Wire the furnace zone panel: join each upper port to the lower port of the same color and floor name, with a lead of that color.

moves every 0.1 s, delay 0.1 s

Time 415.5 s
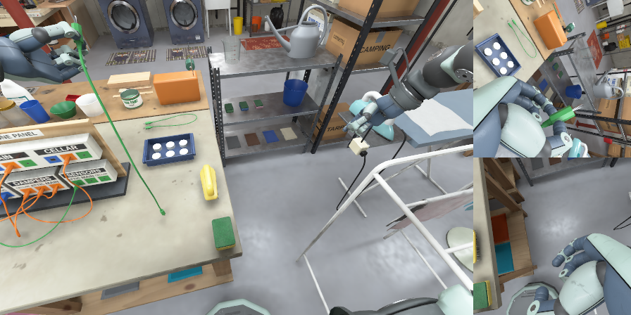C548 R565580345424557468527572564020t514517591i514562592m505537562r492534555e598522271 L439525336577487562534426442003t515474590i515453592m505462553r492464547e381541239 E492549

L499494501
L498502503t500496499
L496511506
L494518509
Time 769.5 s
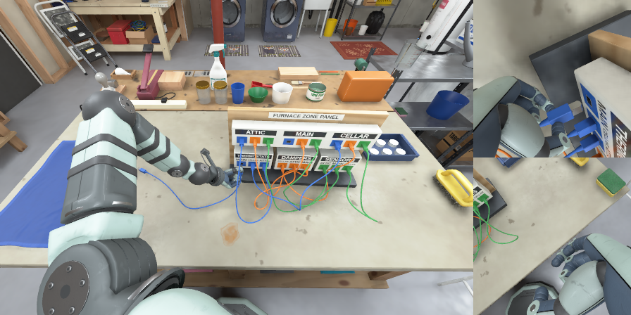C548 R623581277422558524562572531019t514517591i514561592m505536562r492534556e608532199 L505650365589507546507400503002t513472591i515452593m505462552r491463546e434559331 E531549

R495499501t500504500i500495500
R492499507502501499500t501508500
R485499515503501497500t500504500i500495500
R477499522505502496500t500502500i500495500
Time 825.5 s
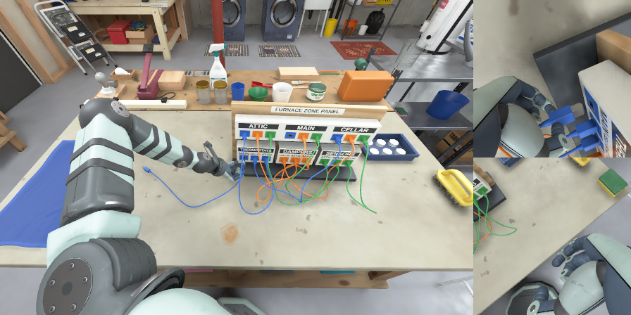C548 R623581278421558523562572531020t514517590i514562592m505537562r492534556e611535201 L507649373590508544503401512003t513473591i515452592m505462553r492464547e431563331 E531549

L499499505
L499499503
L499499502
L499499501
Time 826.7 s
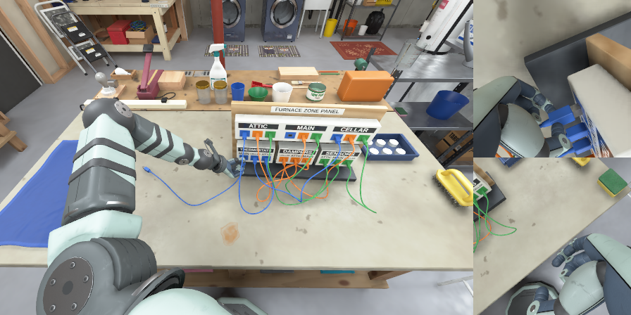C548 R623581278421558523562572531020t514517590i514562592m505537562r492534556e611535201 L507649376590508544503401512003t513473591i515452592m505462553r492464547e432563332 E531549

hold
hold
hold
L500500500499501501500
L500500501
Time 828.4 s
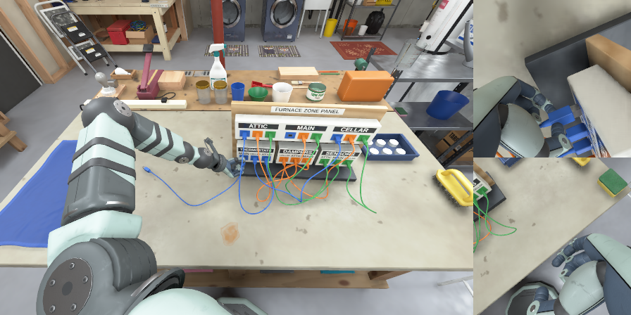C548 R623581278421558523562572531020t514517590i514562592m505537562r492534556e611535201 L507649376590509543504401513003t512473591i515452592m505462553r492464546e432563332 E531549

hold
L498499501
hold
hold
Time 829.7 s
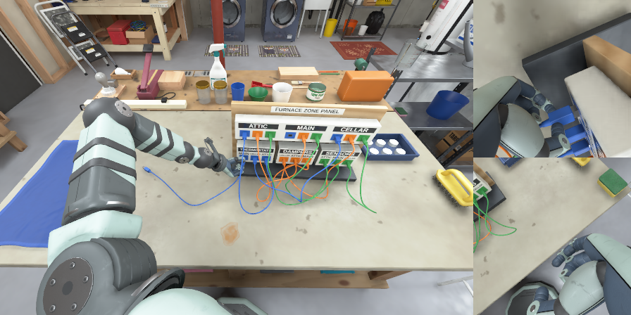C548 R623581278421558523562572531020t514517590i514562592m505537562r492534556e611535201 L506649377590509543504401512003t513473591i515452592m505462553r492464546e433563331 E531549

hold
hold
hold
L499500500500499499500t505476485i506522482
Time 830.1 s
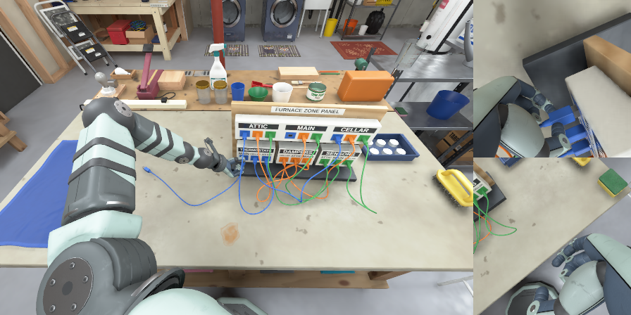C548 R623581278421558523562572531020t514517590i514562592m505537562r492534556e611535201 L506649376590509543504401512003t513473591i515452592m505462553r492464546e432563331 E531549

L500500503501498499500t506472480i507525477
L500499506500497499500t506471479i507526476
L500498508499498499500
L500498509498499500500i507527475
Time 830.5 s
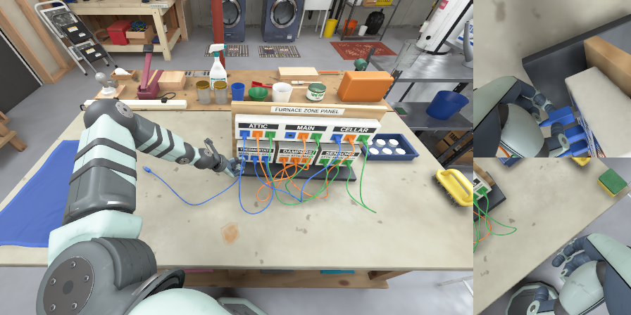C548 R623581278421557523562572532020t514517590i514562592m505537562r492534556e611536202 L507649378589508545502401513003t512472591i515452593m505462553r492464546e433564332 E531549

L500498508498499500500
L500497509498499500500
L500497510498499500500
L499497508498500500500
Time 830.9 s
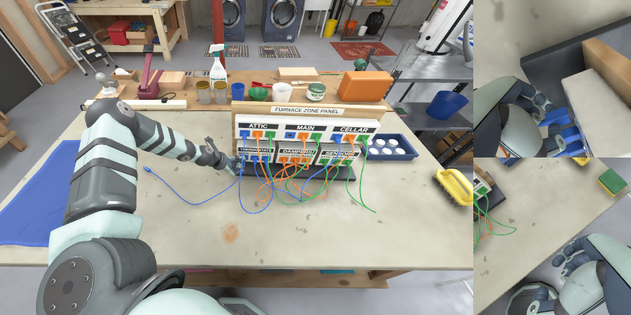C548 R623581278421557523562572532020t514517590i514562592m505537562r492534556e611535202 L507649380589510545503401517002t509471590i515451594m505462553r492464546e433563333 E531549

L499497508t510472479i507528473
L498497508
L497497508500499500500
L497497509
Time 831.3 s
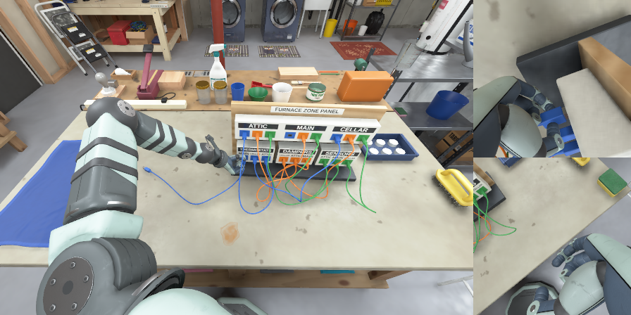C548 R623581278421557523562572532020t514517590i514562592m505537562r492534556e611535202 L507649380589511545503402519000t508469590i515450594m505462553r492464547e434563333 E531549

L498497510
L499498511
L499499511
L499499511
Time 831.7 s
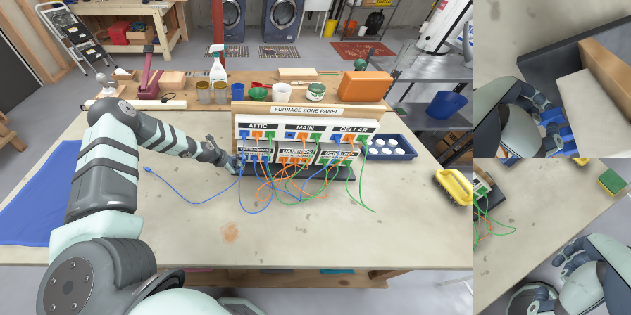C548 R623581278421557523562572532020t514517590i514562592m505537562r492534556e611535203 L507649381589512545503402520000t508469589i515450594m505462553r492464547e434563334 E531549

hold
L499499511
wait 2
L499500505500500500500
L499499507501500500500
L500499506
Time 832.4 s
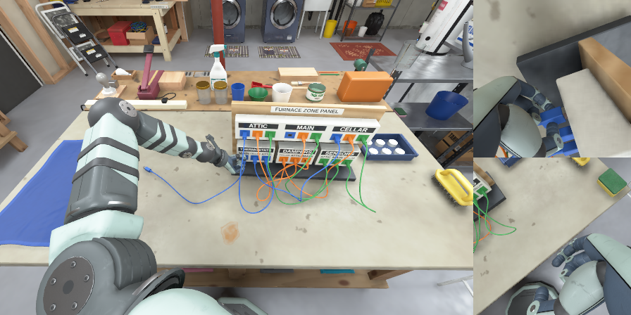C548 R623581279421557523562572532020t514517590i514562592m505537562r492534556e611535203 L507649381589511545503402520000t508469589i515450594m505462553r492464547e434563334 E531549

L500499505501499500500t511475481i507528475
Lt509481487i505523481m500500502r500501502
Lt507495498i502507493m500501503r500501504
L499499505t505508501i499494497m500503507r500502508
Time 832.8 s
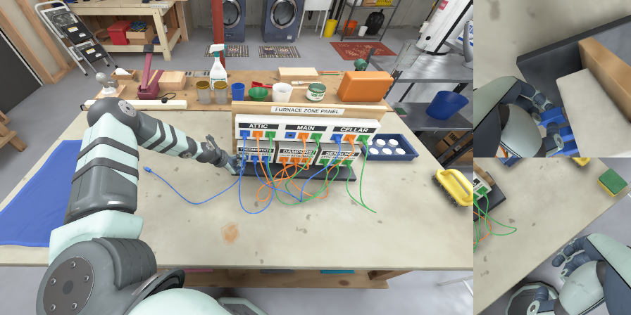C548 R623581278421557523562572532020t514517590i514562592m505537562r492534556e611535203 L508649381589511545503402520000t508469589i515450594m505462553r492464547e434563333 E531549

L499499505t506510502i499492498m500501508r500502507
Lt504511502i498492499m500500507r500501506
Lt502505500i499496500m500499506r500500502
Lt500501499i500499500m500499505
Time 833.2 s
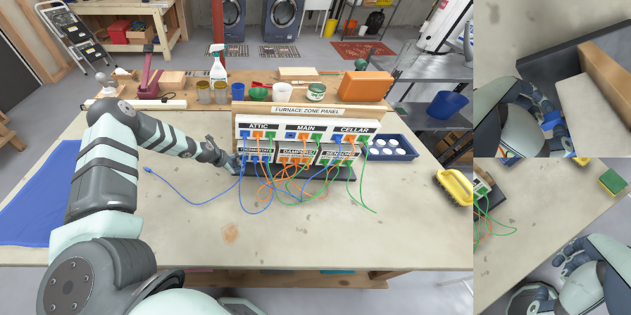C548 R623581278422558523562572531020t514517590i514562592m505537562r492534556e611535202 L507649381588512545503402520012t514478591i514443591m505464560r492467555e434563332 E531549

L503498498502500499500t500499499
L503499494506500499500t500499500m499499504
L502500488511501499500
L501501486513501498500
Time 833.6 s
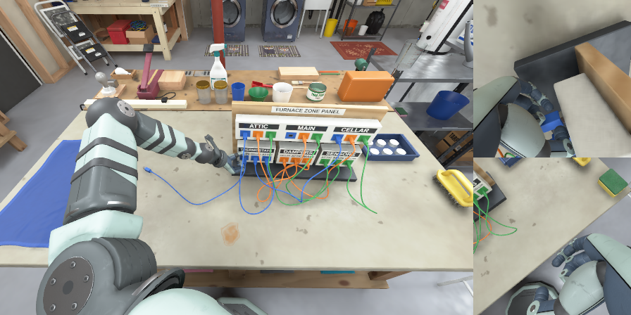C548 R623581278422558523562572531020t514517590i514562592m505537562r492534556e611535201 L507649380589510546503401516013t514479590i514442591m505464563r492466556e434563332 E531549

L500501487513500498500
Li500501500m500500499
L499499497503500499500
Lm500500498
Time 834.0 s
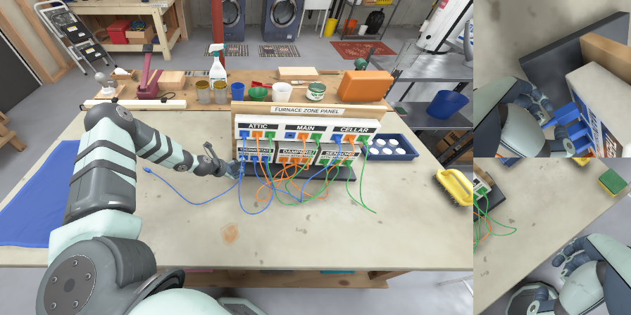C548 R623581278421558523562572531020t514517590i514562592m505537562r492534556e611535201 L507649376589501546501400499013t514479590i514442591m505463565r492466556e431566332 E531549

Lt500499500i500501500
Lt500495500i500505500
hold
Li500505500
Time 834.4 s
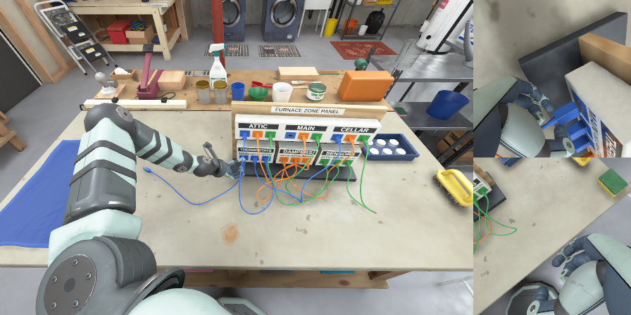C548 R623581278421558523562572531020t514517590i514562592m505537562r492534556e611535201 L507649376589500546500400498011t514477591i514444591m505463563r492466556e431566331 E531549

Li500505500
Lt500499500i500505500
Lt500503500i500505500
Li500505500
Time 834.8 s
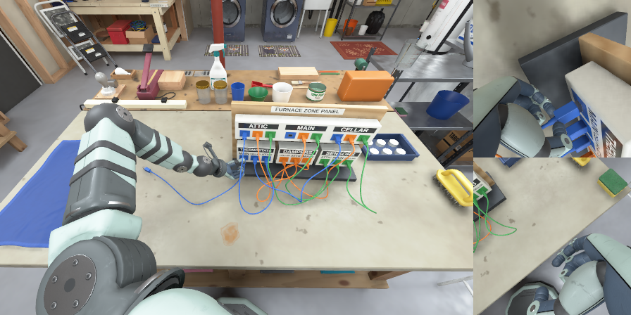C548 R623581278421558523562572531020t514517590i514562592m505537562r492534556e611535201 L507649376589500546500400499004t514474591i515450592m505464563r492466556e431566331 E531549

Lt500500499i500501499
Lt501488495i502510494m500500498r500500498
Lt503479489i504517487m501500497
Lt503482491i504515489r500500497
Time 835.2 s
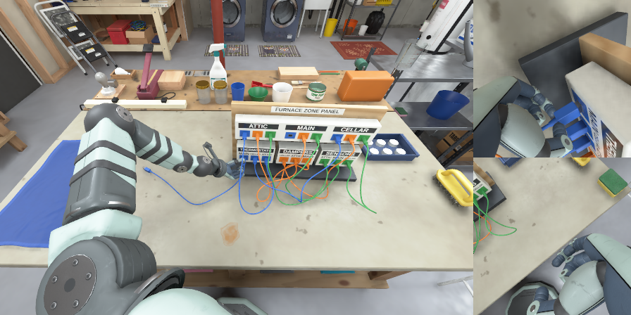C548 R623581278421558523562572531020t514517590i514562592m505537562r492534556e611535201 L507649376589500546500400499003t514474590i515453591m505464562r492466555e431566331 E531549

Li504516489m500500497
Lt502486493i503513492r500500498
Lm500500497r500500498
Li503514492r500500498
Lm500500497r500500498
hold
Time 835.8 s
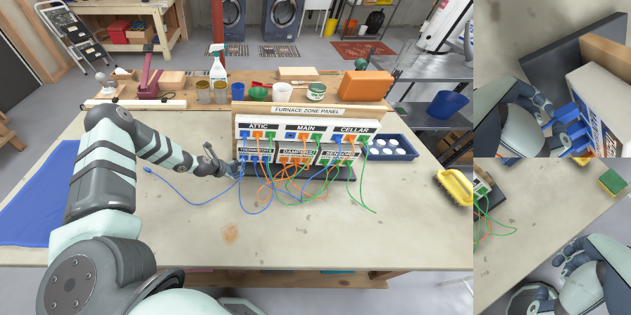C548 R623581278421558523562572531020t514517590i514562592m505537562r492534556e611535201 L507649376589500546500400498002t514473590i515453592m506463557r492466551e431566332 E531549

Lm500500498r500500498
hold
L500499500499500500500t502485492m500499498r500499498
L500499501498500500500
L500499504497500500500t502484491i503515490
L500498506495500500500t503481489i504517487r500499499
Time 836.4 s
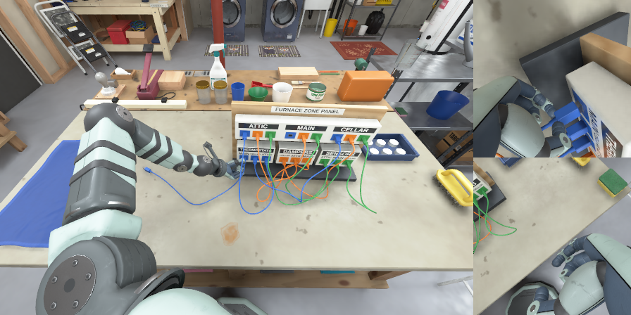C548 R623581278422558523562572531020t514517590i514562592m505537562r492534556e611535201 L507649376589501546500400500003t514473591i515453592m505463553r492465548e431566332 E531549

L500497508494500500500t504479487i505520485
L500497509494500500500t505477485i505522482
L500496510494500501500t506475482i506524479r500499500
L500496511494499501500t507473480i507525476
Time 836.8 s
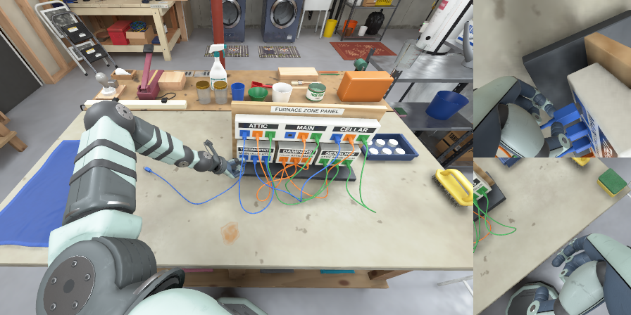C548 R623581278421557523562572532020t514517590i514562592m505537562r492534556e611535203 L507649377589505544501400510002t512473590i515452592m505462553r492464547e432565333 E531549

L500496512496499500500t507473480
L500497512498499500500
L499497512t507473480i507527476
L499497512
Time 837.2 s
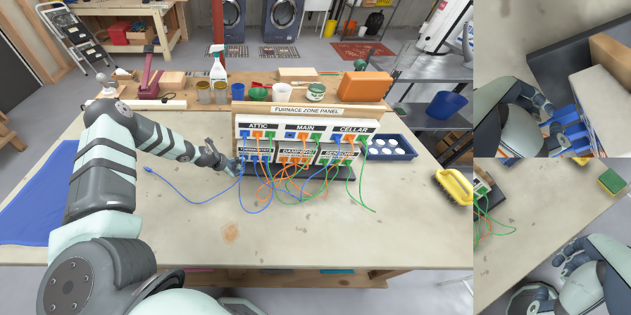C548 R623581279421557523562572532020t514517590i514562592m505537562r492534556e611535204 L507649378589510544502402518002t512471590i515451593m505462553r492464547e433563333 E531549

L500497512501499499500
L501497512t508474480i508529475
L501498511
L501500508
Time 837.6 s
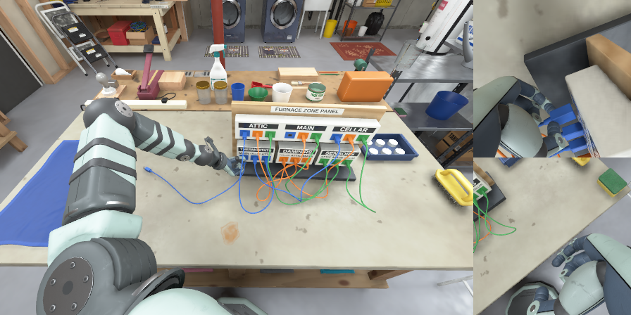C548 R623581279421557523562572532020t514517590i514562592m505537562r492534556e611535203 L507648379589510544502402518001t510469589i515449594m505462553r492464547e433563333 E531549

Li508530473
hold
hold
hold
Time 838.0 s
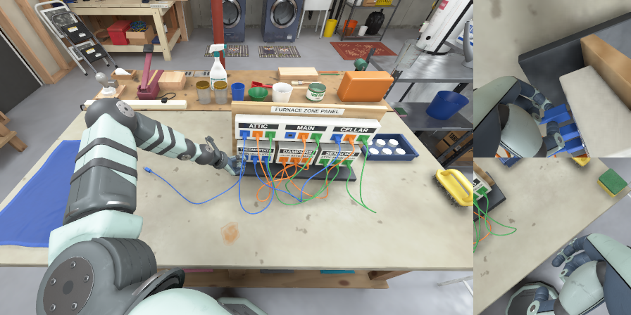C548 R623581278421558523562572532020t514517590i514562592m505537562r492534556e611535202 L507648379589509544501402518000t509469589i515449594m505462553r492464547e433563333 E531549

L499500501500500500500
hold
L499499501
L499499500t509476482i507528475
L499499500500500500500t508482489i506523482m500500502r500501501
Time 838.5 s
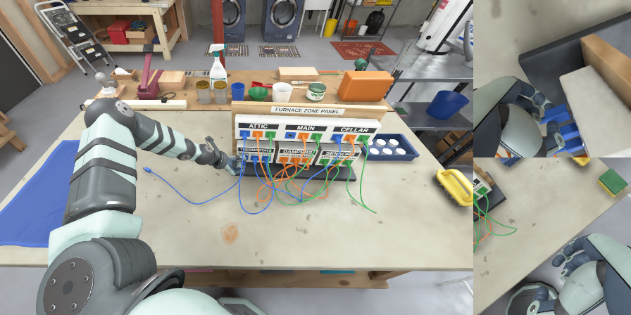C548 R623581278421558523562572531020t514517590i514562592m505537562r492534556e611535202 L507648379589509544501402518000t509469589i515449594m505462553r492464547e433563332 E531549

Lt506496499i502508493m500501506r500501504
Lt505508502i500495497m500501507r500503506
Lt504510503i499493498m500500505r500502506
Lt503511502i499492499m500500504r500501506
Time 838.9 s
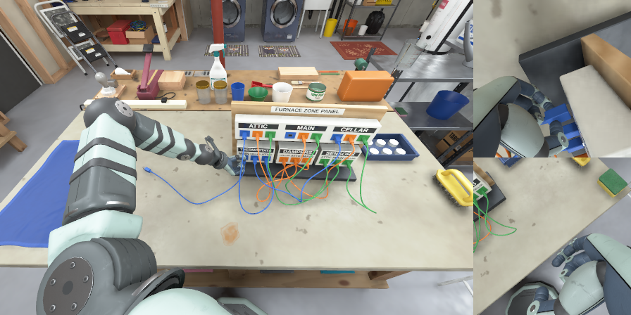C548 R623581278421558523562572531020t514517590i514562592m505537562r492534556e611535201 L507648379589509544501402518004t513472590i515447591m505464559r492466552e433563332 E531549

Lt501505500i499496500r500500505
Lt500501499i500499500r500499504
L500500498m500500501
L499501494505500500500r499499501
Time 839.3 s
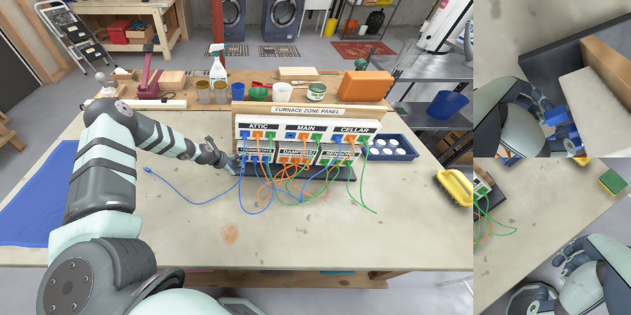C548 R623581278422558523562572531020t514517590i514562592m505537562r492534556e611535201 L507648379589509544501402518014t515479591i514442591m505464562r492466557e433563332 E531549

L498502489510500499500
L498502487512500499500
L498502488511499499500r500500499
L498501492507499500500
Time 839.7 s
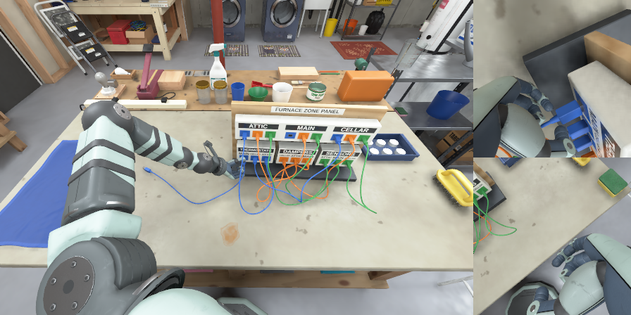C548 R623581278421558523562572531020t514517590i514562592m505537562r492534556e611535201 L507649375589502545501400504013t514479591i514442591m505464562r491466558e431565331 E531549

hold
Lr500501499
hold
hold
L499499500500500499500
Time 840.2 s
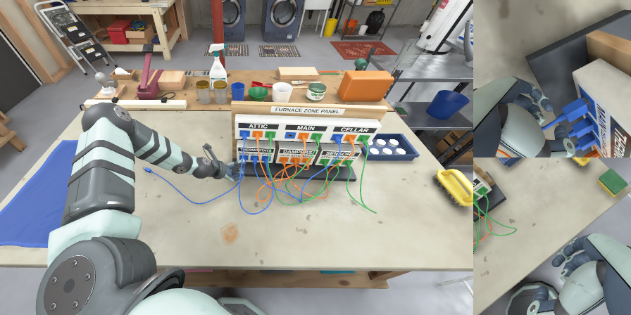C548 R623581278421558523562572531020t514517590i514562592m505537562r492534556e611535201 L507649373589501546501400500013t514479590i514442591m505464562r491467556e430566331 E531549

L500499500501501499500
L500499500t500496500i500503500
Lt500495500i500504500
Li500504500
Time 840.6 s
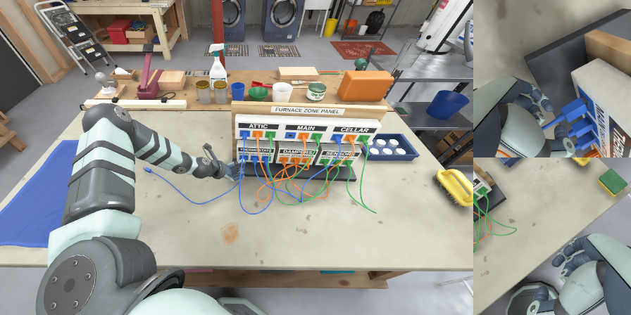C548 R623581278422558523562572531020t514517590i514562592m505537562r492534556e611535201 L507649374589500545500400499011t514477591i514444591m505464562r491467556e431566331 E531549

Li500504500
Li500504500
Lt500499500i500505500
Lt500498500i500505500
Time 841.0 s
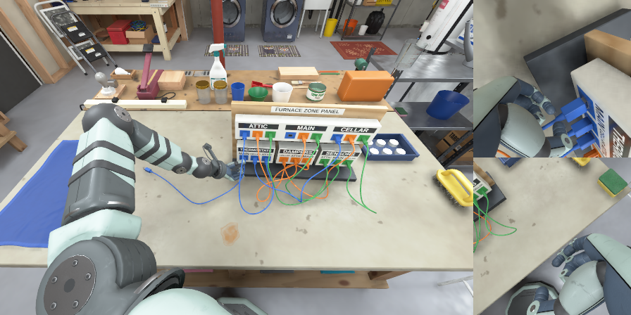C548 R623581278421558523562572531020t514517590i514562592m505537562r492534556e611535201 L507649374589500545500400499005t514474591i515448591m505464562r491467556e430566331 E531549

Lt500497500i500505500
Lt500497500i500505500
Lt500497500i501505500
Lt500496500i501505500
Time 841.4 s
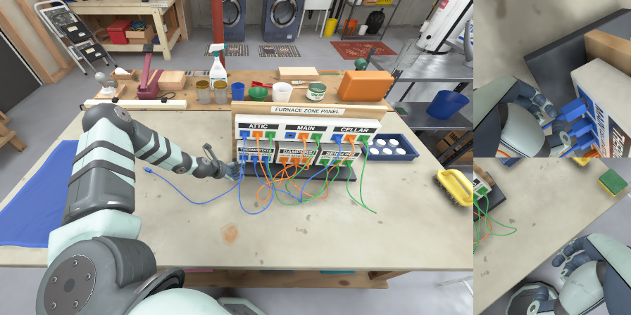C548 R623581278421558523562572531020t514517590i514562592m505537562r492534556e611535201 L507649374589500545500400499000t514471591i516454592m505464562r491467556e430566331 E531549

Lt500500499i500501500
Lt501488493i502512492m500500499r500499498
Lt504478484i505520482m500500497r501500497
Lt505473479i506524476
Lt505475481i506523478m500500497r500500498
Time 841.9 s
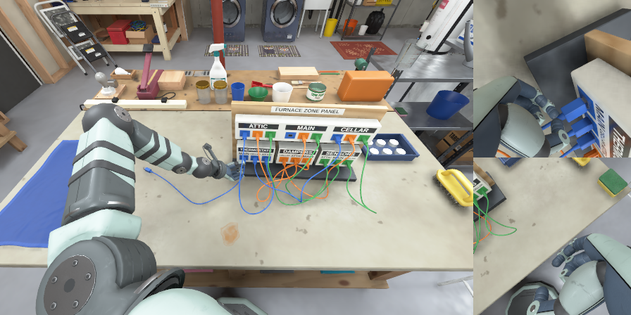C548 R623581278421558523562572531020t514517590i514562592m505537562r492534556e611535201 L507649374589500545500400499000t514470590i516456592m505464561r491466554e430566331 E531549

Lt504478485i505520482m500500497r500500498
Lt503482488i504518486r500500498
Lt502485492i503514490m500500497r500500498
Lr500500498
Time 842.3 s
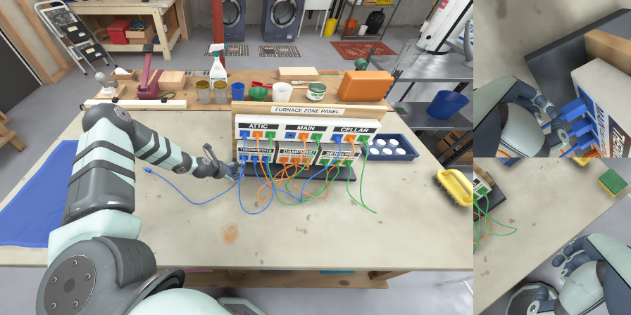C548 R623581278421558523562572531020t514517590i514562592m505537562r492534556e611535201 L507649374589500545500400499000t514469591i516456592m506463557r492466551e431566331 E531549

Lm500500497r500500498
hold
Lm500500498r500499498
L500500502
L500500505500499500500
L500499507498499500500t503484490i504516488m500499499r500499499
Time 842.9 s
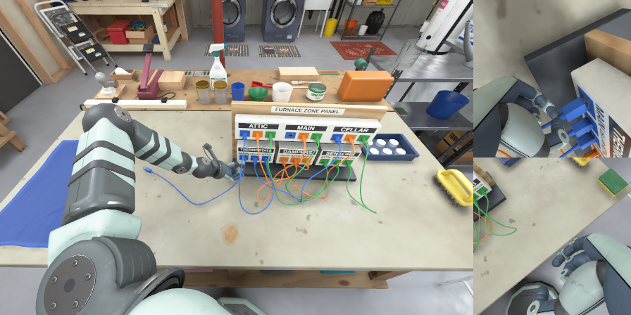C548 R623581278422558523562572531020t514517590i514562592m505537562r492534556e611535201 L507649374589500545500400499000t514469591i516456593m506463553r492465548e431566331 E531549

L500498509495499500500t503481488i504518486
L500498509494499500500t504479486i505520483
L499497510494499500500t505477483i506522480r500499499
L499497510494499501500t506475480i506523477
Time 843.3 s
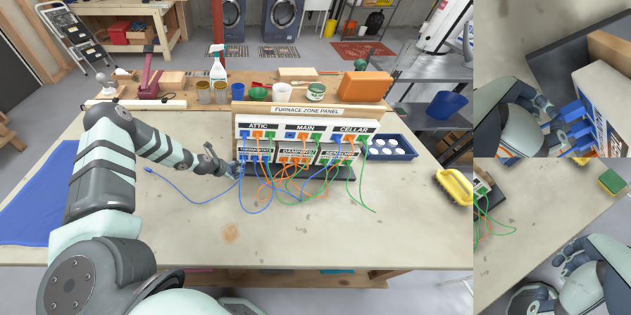C548 R623581278421557523562572532020t514517590i514562592m505537562r492534556e611535203 L507649375589503545500400506000t513469590i516456592m506462553r492465548e431565333 E531549

L500497511494499501500t507473478i507525475
L500497510495499500500
L499496510497499500500
L499496511t509475480
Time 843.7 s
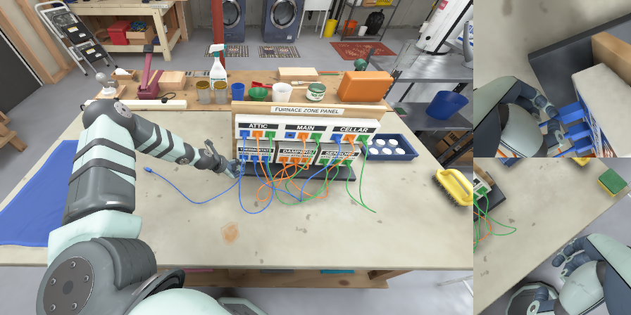C548 R623581278421557523562572532020t514517590i514562592m505537562r492534556e611535203 L507649376589509545501401516000t511467589i516456592m506462552r492464547e432564333 E531549

L499496511
L499496511
L500496512
L501497512
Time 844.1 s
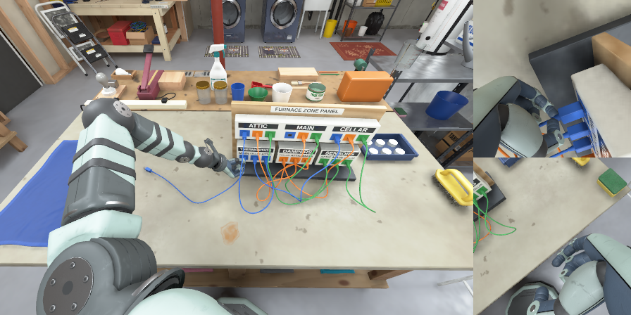C548 R623581279421557523562572532020t514517590i514562592m505537562r492534556e611535203 L507649377589510544502402518000t510466589i516455592m506462552r492464547e432563333 E531549

L501498512
hold
L501498512
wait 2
L500500505501500500500
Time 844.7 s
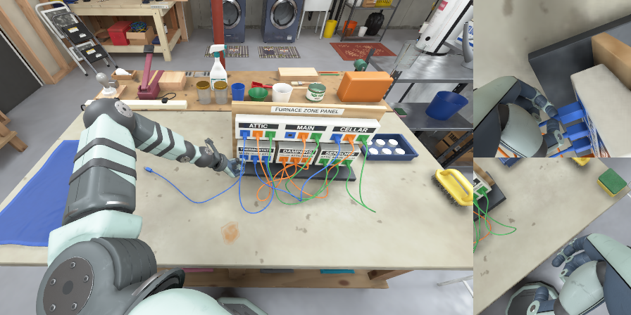C548 R623581279421557523562572532020t514517590i514562592m505537562r492534556e611535204 L507649377589510544502402518000t510466589i516455592m506462552r492464547e433563333 E531549

L501498507
L501498506501499499500
L500497504502499499500i507525476
Lt507483488i505518485m500500502r500501502
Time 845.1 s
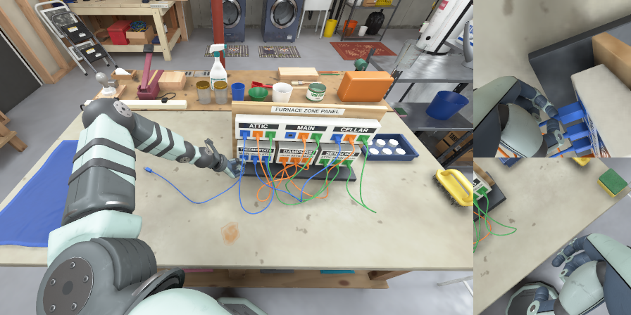C548 R623581278421558523562572531020t514517590i514562592m505537562r492534556e611535203 L507649376589509545501402518000t510466589i516455592m506462552r492464547e432563332 E531549

Lt505497498i501502496m500500505r500502505
Lt504510501i499489500m500501509r500501505
Lt504513502i498487500r500501505
Lt503513503i498488501r500501506
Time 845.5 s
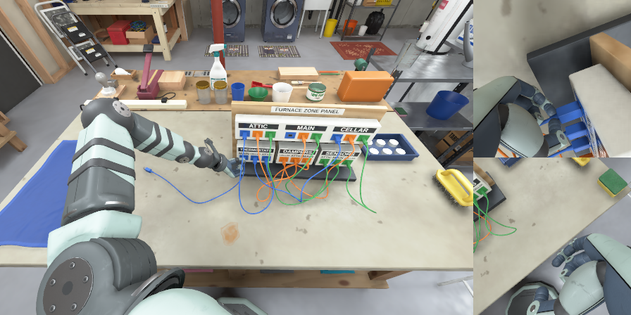C548 R623581278421558523562572531020t514517590i514562592m505537562r492534556e611535202 L507649376589509545501402517000t512470589i515450591m506463559r492465551e432563332 E531549

L500499502t504511502i499495500r500501506
Lt501503500i500500501
L499499498t499499499i500502500
L498499496t499497500
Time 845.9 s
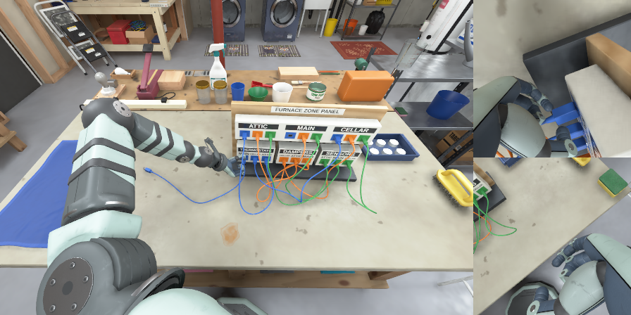C548 R623581278421558523562572531020t514517590i514562592m505537562r492534556e611535201 L507649377589509545501401517015t515480591i514442592m506463562r492467558e432563331 E531549

L495499495
L490498493
L485497492r500500499
L479496491r500500498
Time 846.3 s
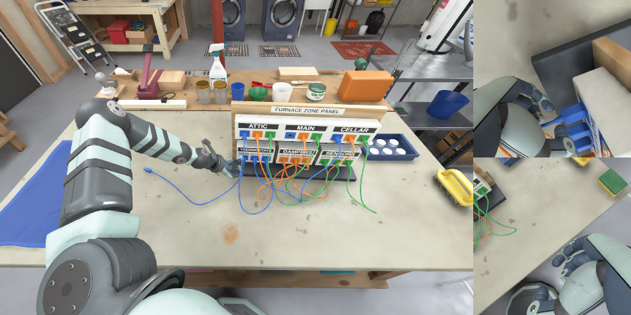C548 R623581278421558523562572531020t514517590i514562592m505537562r492534556e611535201 L504648374589509545501401517012t515478591i514443591m506463562r492466558e430562330 E531549

L473494490
L468491491
L465489492
L462486493
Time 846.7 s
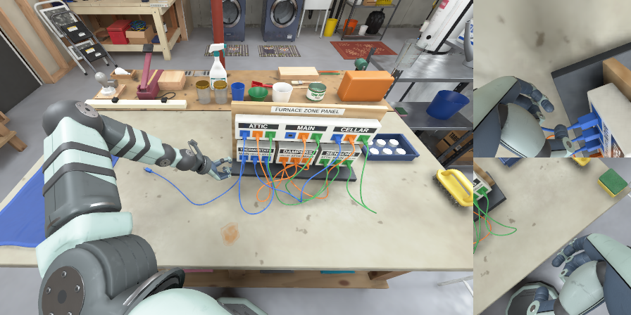C548 R623581278421558523562572531020t514517590i514562592m505537562r492534556e611535201 L492645371589509545501401517011t514478591i514443591m506463562r492466556e419560325 E531549

L462485493t500502499i500498500
L464485495499499502500t499505500i499495500
L467487499499497504500
L473491504497496507500
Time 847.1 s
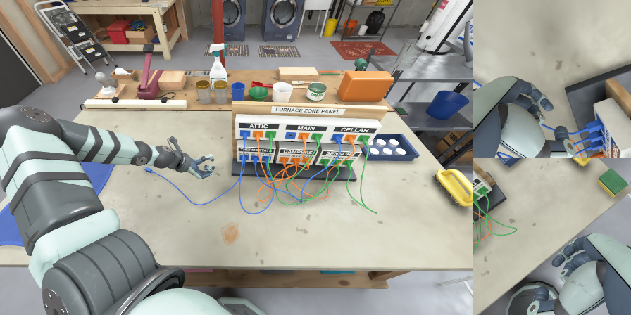C548 R623581278422558523562572531020t514517590i514562592m505537562r492534556e611535201 L476640368588511546503402518016t514481590i514440591m506463562r492466556e407556314 E531549

L477496509496494511500i500499500
L482500513495493513500
L485502515494492515500
L486502516494492516500
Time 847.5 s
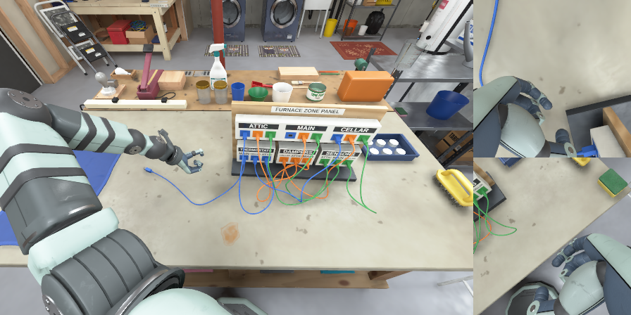C548 R623581278422558523562572531020t514517590i514562592m505537562r492534556e611535202 L467639373581528552517405526019t513482591i514438591m506463562r492466556e409548313 E531549

L486502515495492515500
L485503514495491515500
L484503512494491516500
L483503509494492516500
